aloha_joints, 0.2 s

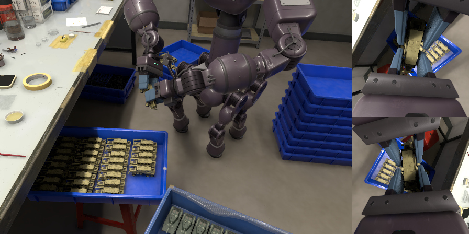R joints 104 20 -104 72 43 -29 18, 747 154 829, 55 47 -70, 81 -8 58, 35. L joints 60 54 -49 78 -71 39 -102, 762 200 815, 36 -72 -59, -81 7 -58, 35. Torso joints 169. Camera 1254 757 1369, -57 -50 -65, -71 71 7
[1.041, 0.937, -0.851, 1.358, -1.239, 0.676, -1.781, 0.37, 1.818, 0.355, -1.818, 1.252, 0.757, -0.500, 0.317, 0.37, 0.169]

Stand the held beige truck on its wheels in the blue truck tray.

[1.041, 0.937, -0.850, 1.357, -1.238, 0.675, -1.781, 0.33, 1.817, 0.353, -1.817, 1.251, 0.756, -0.502, 0.318, 0.74, 0.169]
